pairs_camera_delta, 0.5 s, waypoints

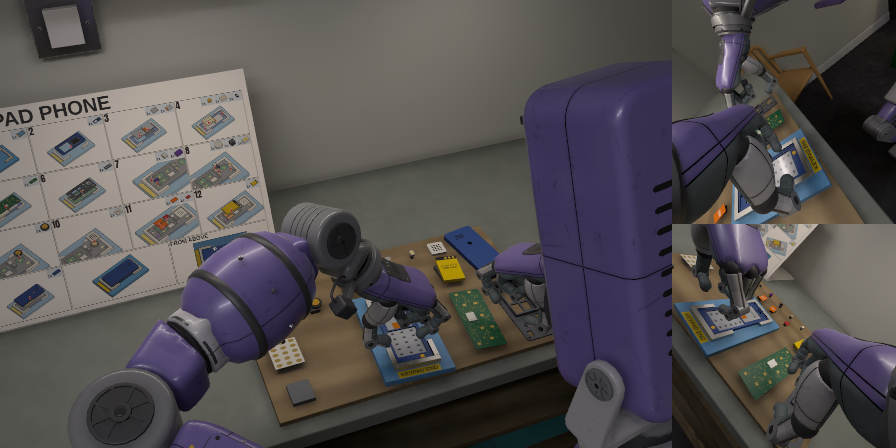R 239 124 984, 0 78 63, -65 -48 59, 26, tips 16 19 107, 16 75 108, 6 44 75, -10 40 66. L 87 154 946, 0 77 64, -96 17 -22, 20, tips 17 -23 107, 17 -72 108, 7 -43 73, -10 -40 65. Base. Camera 761, 0 -78 -63

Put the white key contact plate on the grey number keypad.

R: position x=+0 y=+0 z=+0 grip=-1 thumb thumb_x=+0 thumb_y=+0 thumb_z=+0 index index_x=+0 index_y=+0 index_z=+0 middle middle_x=+0 middle_y=+0 middle_z=+0 ring ring_x=+0 ring_y=+0 ring_z=+0 | L: position x=-134 y=+0 z=+5 rotation rx=-0.3 ry=-2.5 rz=-2.2 grip=+6 thumb thumb_x=-1 thumb_y=+4 thumb_z=-1 index index_x=-1 index_y=-3 index_z=+0 middle middle_x=+0 middle_y=+0 middle_z=+1 | base forward=+0 left=+0 turn_left=+0.0
